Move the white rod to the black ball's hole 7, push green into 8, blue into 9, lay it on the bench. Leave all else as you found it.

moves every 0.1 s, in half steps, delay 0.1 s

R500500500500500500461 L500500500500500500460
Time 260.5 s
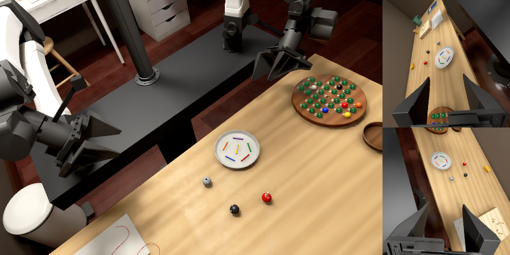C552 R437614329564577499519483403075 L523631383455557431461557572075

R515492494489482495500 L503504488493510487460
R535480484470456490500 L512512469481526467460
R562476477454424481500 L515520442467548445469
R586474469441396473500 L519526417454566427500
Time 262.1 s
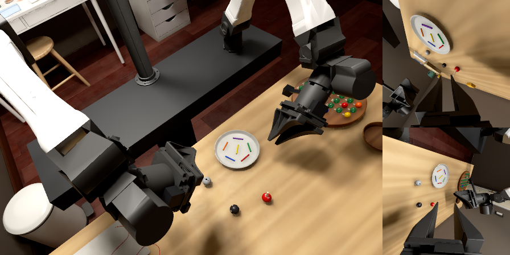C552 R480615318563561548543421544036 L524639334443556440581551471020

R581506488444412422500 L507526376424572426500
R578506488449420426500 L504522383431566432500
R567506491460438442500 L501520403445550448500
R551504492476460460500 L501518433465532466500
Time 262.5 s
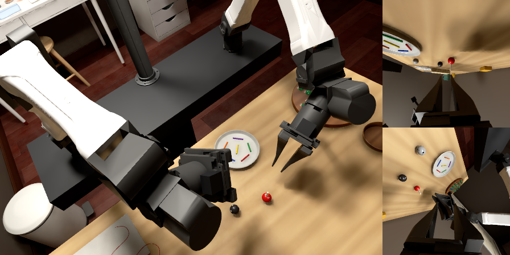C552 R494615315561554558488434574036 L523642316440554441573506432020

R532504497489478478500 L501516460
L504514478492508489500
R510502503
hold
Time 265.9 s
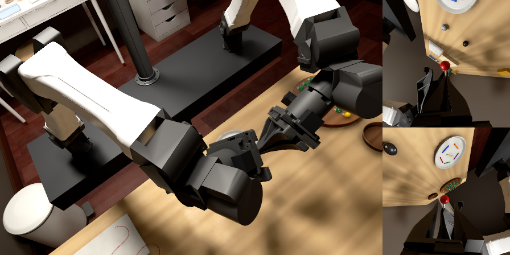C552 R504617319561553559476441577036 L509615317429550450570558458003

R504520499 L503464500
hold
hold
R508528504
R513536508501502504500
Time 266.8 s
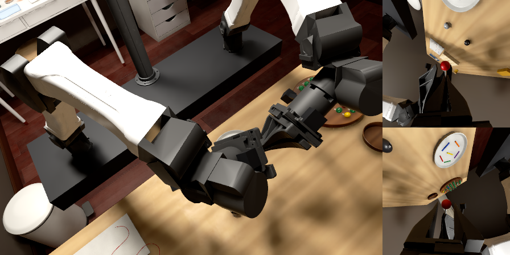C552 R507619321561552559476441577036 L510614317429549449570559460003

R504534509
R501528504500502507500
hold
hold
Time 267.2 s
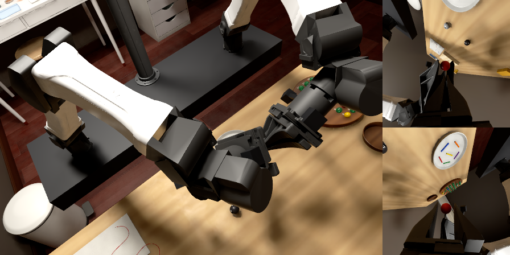C552 R508620323560553560477440577036 L510614317429549449570559460003

R508510497497500500500 L506482498497498500500
R514500492495500494500 L509496496499496496500
R514498492494500492500 L511498495
R513498493495500494464
L509496496499496496500
hold
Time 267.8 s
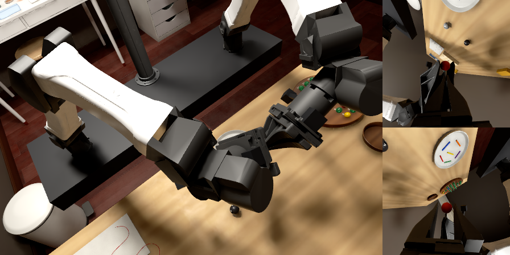C552 R508620322561552559476441577025 L510615317430550449570559460003

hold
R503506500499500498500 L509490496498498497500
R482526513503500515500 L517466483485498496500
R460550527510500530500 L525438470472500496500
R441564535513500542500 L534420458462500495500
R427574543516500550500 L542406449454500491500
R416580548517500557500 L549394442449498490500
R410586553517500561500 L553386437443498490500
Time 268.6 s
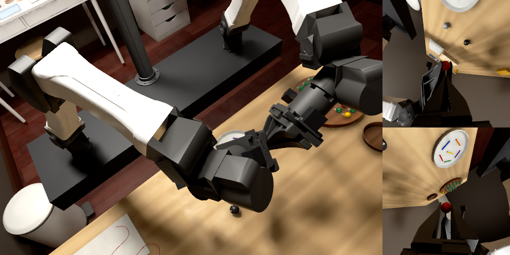C552 R507621323560553560477440577022 L511613316430549448571557459003

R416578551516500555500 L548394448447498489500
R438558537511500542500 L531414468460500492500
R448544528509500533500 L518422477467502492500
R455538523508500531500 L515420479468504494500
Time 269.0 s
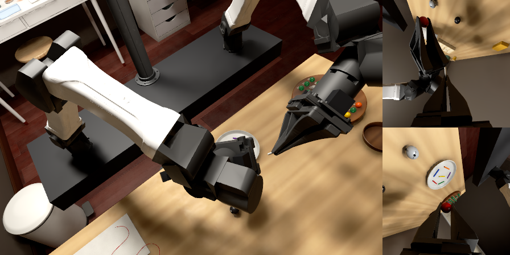C552 R498629329547560564491431572022 L517604309434542438574546451003

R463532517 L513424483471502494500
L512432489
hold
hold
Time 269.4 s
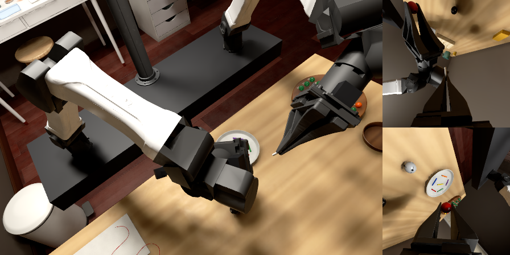C552 R494631331543563565496429570022 L519600307434538435575541448003

R532526469471500484500 L504472499473510473500
R580528430438500459500 L505484504458516446500
R629534389404504436500 L504484509441526415500
R663534364384510421500 L506482518427534392500
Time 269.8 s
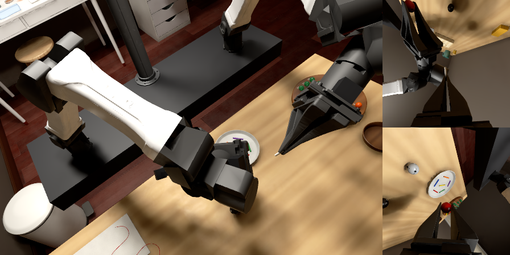C552 R495634329544565562495433574022 L519599306434538435575533443003

R668548361382514425500 L500472520419542378500
R651566371393518434500 L500464520417548372500
R616578398416518452500 L502462523420550373500
R574594429440516472500 L503466525425550376500
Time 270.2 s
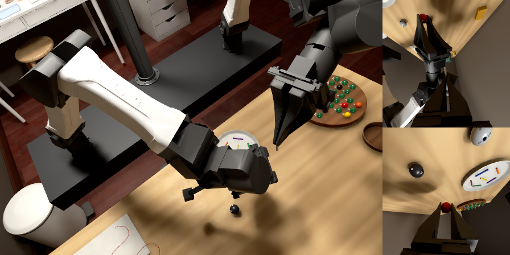C552 R513643316565570529484476596022 L517599311443547433568481429003

R527602463467510492500 L500474527435548387500
R494594492487504507500 L496480528446542401500
R481566504497500510500 L492488523464530430500
R486542508501500509500 L491490519477518458500
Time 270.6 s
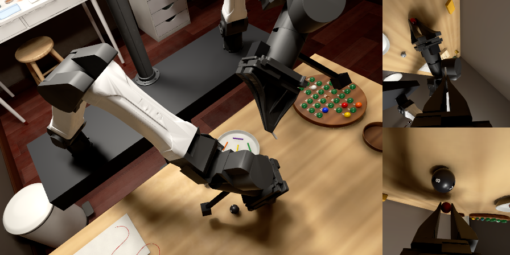C552 R520656309572568510488498599022 L515597317452554431529435430003

R489526505502500506500 L496492508486510478500
R494516502501500504500 L500494503493504490500
R494514502
hold
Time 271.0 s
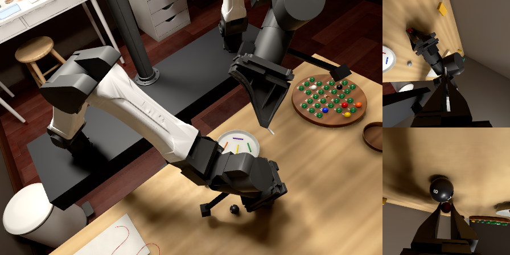C552 R520656309572569510488498599022 L513597319455556430513427433003

hold
R494514502501500504518
hold
hold
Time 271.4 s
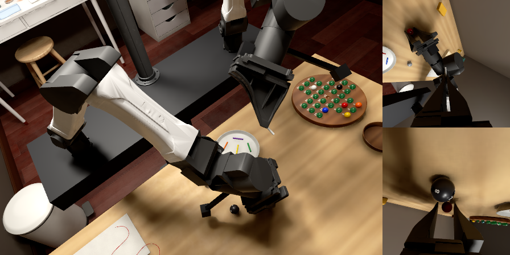C552 R520656308572569510488499599040 L513597319455556430513427433003

hold
R492504506502498503500
R487482502501498502500
R474468502504500502500
R460460502506502508500
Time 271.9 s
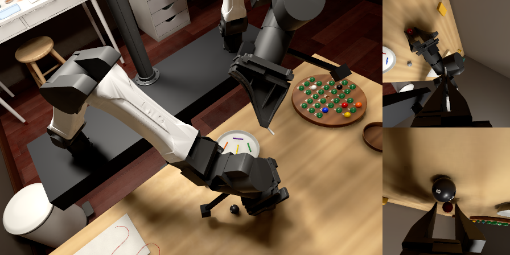C552 R520656308572569510488499599040 L513597319455556430513427433003

R442452502512516516500
R429444494517536530500
R410448489523562545500
R387460488529586563500
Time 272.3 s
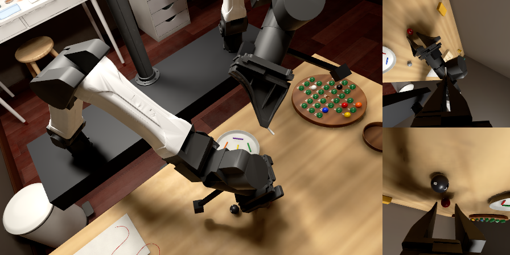C552 R515652308569571509492495600040 L513597319455556430513427433003

R376476486530600572500
R374496483526606577500
R387508481519598570500
R416514477512584558500
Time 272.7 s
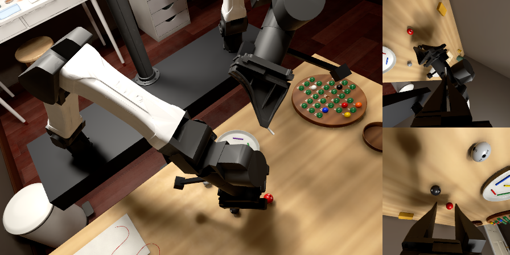C552 R503649307549587498530485594040 L513597319455556430513427433003

R451522476505562538500
R482528479502536520500
R497526485501518509500
hold
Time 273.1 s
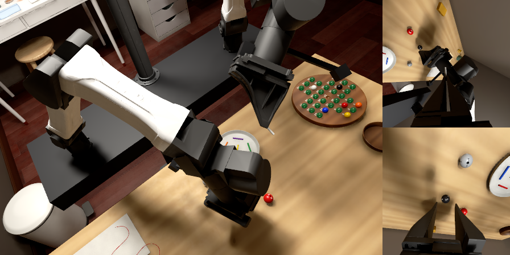C552 R495649304529595489561490579040 L513597319455556430513427433003

R509510489498504501500
hold
hold
R515516489500502497500
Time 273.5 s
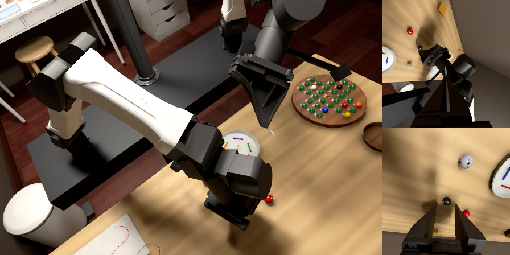C552 R495650303528595489562490578040 L513597319455556430513427433003

R525526490500500493500
R531536488500498493500
R533544488499496491500
R529542492501496494500
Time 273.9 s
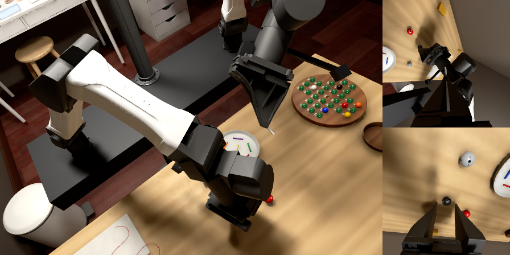C552 R497652303529595489562490578040 L513597319455556430513427433003

R521532495
R516522495
R515512497500498497500
hold
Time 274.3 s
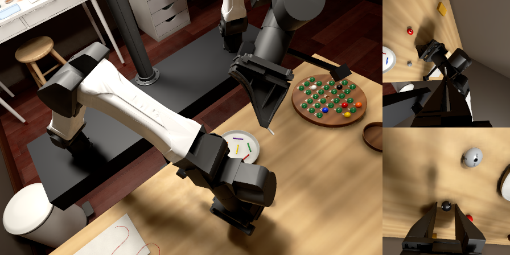C552 R498656303530595490561489578040 L513597319455556430513427433003

hold
R510508497502498499460
hold
hold
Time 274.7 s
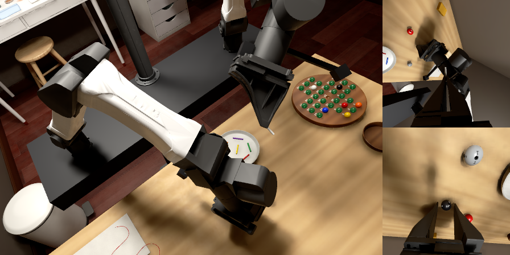C552 R499656302530595489561489578025 L513597319455556430513427433003

R509510499502498499500
R507504500 L499492498
R507476503504500495500 L494494499493498497500
R509442509510502490500 L488496501492496499500
R521406522524510475500 L476506505
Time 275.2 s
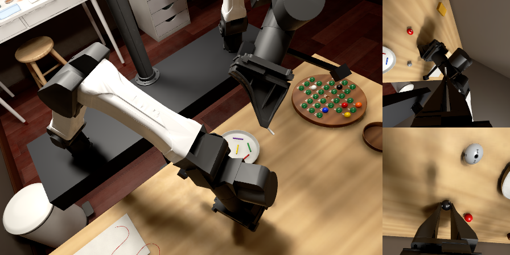C552 R499656302531595490561489578022 L513597319455556430513427433003

R540372538542520459500 L463516510492498499500
R560340553564528439500 L455520513
R573326566582532426500 L452524512493500500500
R571326574596528425500 L455526513
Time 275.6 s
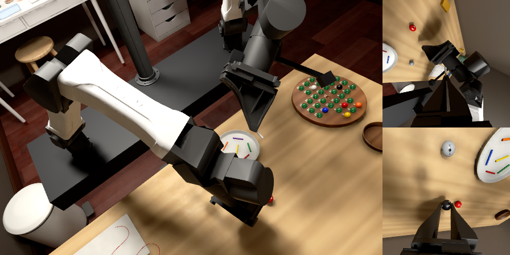C552 R503643306544590502564467570022 L508602321455556431513427433003

R561338577603522430500 L459528512496500501500
R548360569594512442500 L469538508500500500500
R533380555579506455500 L481542501502500499500
R518410539 L498524487499502498500
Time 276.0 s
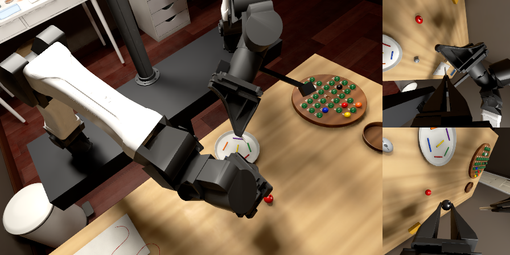C552 R510625314569567528555427539022 L502610324453557433512428431003

R508436521530500480500 L511510475494502499500
R500458510512500489500 L514506475
R497474502 L511500477
R494480499499500496500
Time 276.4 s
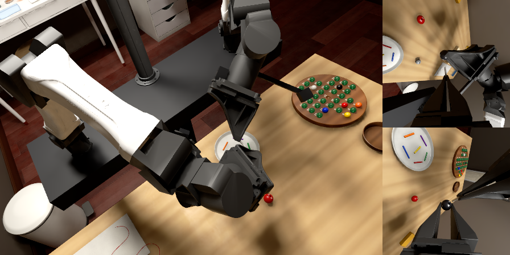C552 R512620317573557537550418526022 L502613323453558433511429431003

L506484481493502500500
hold
L503488483
R496480501 L504490485
R496480505503498493500 L511494487498498497500
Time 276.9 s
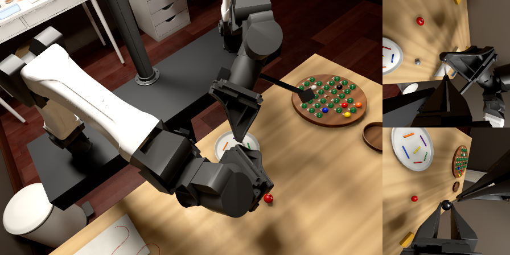C552 R512620317573557537550418526022 L503612322453557433511428431003

R498478511505494494500 L516498491498494494500
R498480511
hold
hold
L510498493
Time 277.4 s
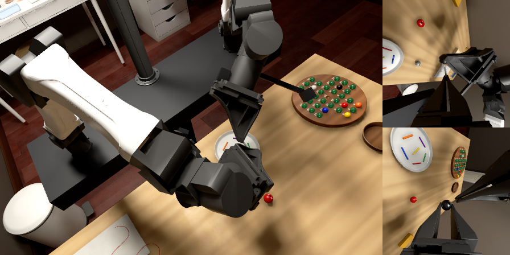C552 R512619318573556539549417526022 L504613322455558432511428431003

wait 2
R499482508504496495500 L511500495502492499500
R498480511507494493500 L512502496503490500500
hold
R497482510505494494500
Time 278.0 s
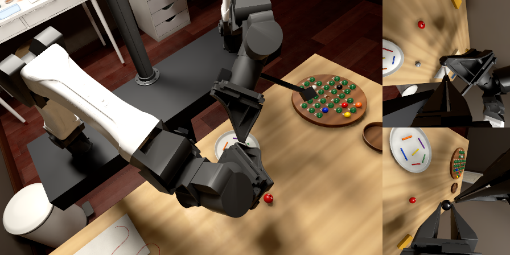C552 R511618319573555540548416525022 L504613322456559432512429431003

hold
R497486507
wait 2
R494472522509492496500 L526520496504492495500
R488456538517486493500 L546542496507488490500
R482438557526480491500 L572564500513480483500
R476418572535474490500 L595584505518472480500
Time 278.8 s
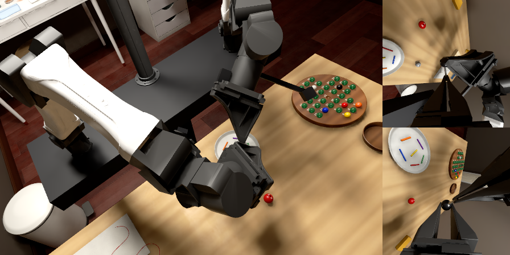C552 R512618320573554542547416525022 L505613322457559432513429431003

R467400588543468488500 L613596512524466475500
R462386604549464486500 L628606520529458472500
R458380609552462487500 L632606525529456469500
R459378611552460487500 L632604528531454468500
